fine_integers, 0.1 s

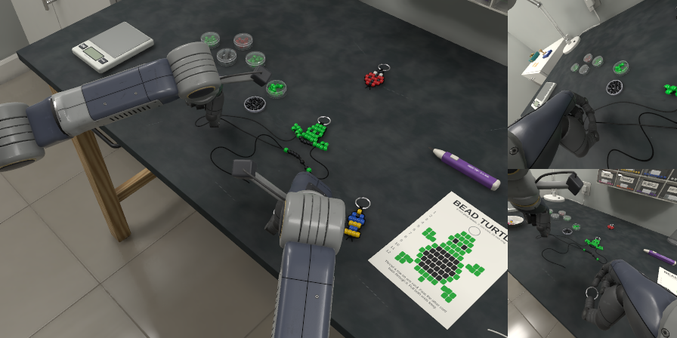R 495 14 36, -11 42 -90, 97 25 0, 10, tips 18 28 107, 18 64 108, 6 44 68, -10 41 61, -21 41 55. L 576 261 25, 0 1 -100, -66 -75 0, 0, tips 18 -41 107, 21 -50 108, 6 -45 63, -10 -43 56, -22 -42 51. Camera 130 -332 711, 45 49 -75, 71 -70 -4
49473,1389,3590,-16875,-21866,-3772,1043,1784,2830,10701,1754,6393,10819,623,4353,6807,-956,4098,6060,-2148,4051,5482,57585,26148,2523,-29362,11030,66,0,1782,-4085,10668,2092,-5037,10755,619,-4527,6251,-995,-4316,5611,-2175,-4156,5121

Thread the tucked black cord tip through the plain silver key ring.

52178,586,3578,-16786,-21742,-3906,0,1799,3025,10507,1883,5905,10637,625,4353,6773,-968,4144,6017,-2101,4054,5444,58351,27780,3506,-28554,13093,-25,53,1829,-4603,10426,2076,-4593,10512,621,-4457,6319,-1007,-4343,5597,-2135,-4155,5120
